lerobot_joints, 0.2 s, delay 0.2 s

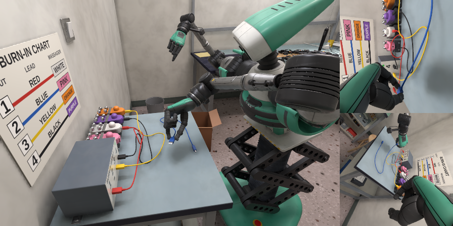R joints 148 104 -81 115 121 -96 -53, 376 -400 242, 40 -14 -90, 34 94 1, 11, tips 15 28 124, 15 66 126, 7 43 74, -10 40 66, -21 39 59. L joints 145 31 -114 127 60 -85 52, 518 94 98, 35 61 -71, -86 51 1, 4, tips 15 -33 125, 16 -59 126, 7 -44 66, -10 -42 59, -22 -41 53. Torso joints 120. Base. Camera 637 606 489, -19 -85 -49, -97 24 -4
{"right_j1.pos": 148.2, "right_j2.pos": 103.9, "right_j3.pos": -81.2, "right_j4.pos": 115.1, "right_j5.pos": 121.3, "right_j6.pos": -95.8, "right_j7.pos": -53.5, "right_grip.pos": 12, "right_thumb_x.pos": 14.8, "right_thumb_y.pos": 28.1, "right_thumb_z.pos": 124.2, "right_index_x.pos": 15.4, "right_index_y.pos": 65.8, "right_index_z.pos": 125.6, "right_middle_x.pos": 6.6, "right_middle_y.pos": 42.9, "right_middle_z.pos": 73.7, "right_ring_x.pos": -9.8, "right_ring_y.pos": 40.2, "right_ring_z.pos": 65.8, "right_little_x.pos": -21.2, "right_little_y.pos": 39.4, "right_little_z.pos": 59.5, "left_j1.pos": 144.6, "left_j2.pos": 30.7, "left_j3.pos": -113.7, "left_j4.pos": 127.3, "left_j5.pos": 60.1, "left_j6.pos": -84.7, "left_j7.pos": 51.5, "left_grip.pos": 4, "left_thumb_x.pos": 15.2, "left_thumb_y.pos": -32.9, "left_thumb_z.pos": 124.5, "left_index_x.pos": 15.7, "left_index_y.pos": -59.1, "left_index_z.pos": 126.4, "left_middle_x.pos": 6.6, "left_middle_y.pos": -43.8, "left_middle_z.pos": 66.2, "left_ring_x.pos": -10.2, "left_ring_y.pos": -41.9, "left_ring_z.pos": 58.8, "left_little_x.pos": -21.9, "left_little_y.pos": -41.2, "left_little_z.pos": 53.2, "t1.pos": 120.0, "forward.pos": 0.0, "left.pos": 0.0, "turn_left.pos": 0.0}

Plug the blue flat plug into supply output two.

{"right_j1.pos": 148.3, "right_j2.pos": 103.9, "right_j3.pos": -81.1, "right_j4.pos": 115.1, "right_j5.pos": 121.2, "right_j6.pos": -95.9, "right_j7.pos": -53.4, "right_grip.pos": 11, "right_thumb_x.pos": 14.9, "right_thumb_y.pos": 28.0, "right_thumb_z.pos": 123.9, "right_index_x.pos": 15.3, "right_index_y.pos": 65.5, "right_index_z.pos": 125.6, "right_middle_x.pos": 6.6, "right_middle_y.pos": 43.0, "right_middle_z.pos": 73.9, "right_ring_x.pos": -9.9, "right_ring_y.pos": 40.3, "right_ring_z.pos": 65.8, "right_little_x.pos": -20.9, "right_little_y.pos": 39.4, "right_little_z.pos": 59.5, "left_j1.pos": 145.9, "left_j2.pos": 51.6, "left_j3.pos": -120.9, "left_j4.pos": 128.6, "left_j5.pos": 52.7, "left_j6.pos": -54.8, "left_j7.pos": 22.2, "left_grip.pos": 0, "left_thumb_x.pos": 16.7, "left_thumb_y.pos": -45.4, "left_thumb_z.pos": 120.5, "left_index_x.pos": 17.5, "left_index_y.pos": -45.2, "left_index_z.pos": 121.4, "left_middle_x.pos": 6.6, "left_middle_y.pos": -44.9, "left_middle_z.pos": 63.2, "left_ring_x.pos": -10.1, "left_ring_y.pos": -42.9, "left_ring_z.pos": 56.8, "left_little_x.pos": -21.8, "left_little_y.pos": -41.2, "left_little_z.pos": 51.0, "t1.pos": 119.9, "forward.pos": 0.0, "left.pos": 0.0, "turn_left.pos": 0.0}
